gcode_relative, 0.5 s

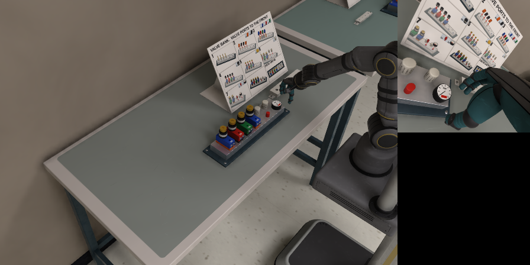R 463 -54 122, 2 0 -100, 86 -51 2, 48, tips 12 9 105, 19 70 105, 5 70 105. Base. Camera -119 1092 1173, 48 -51 -71, -73 -68 0

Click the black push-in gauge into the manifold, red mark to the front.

G91 G1 X-16.6 Y2.3 Z12.4 A0.0 B0.3 C0.0 S47.7
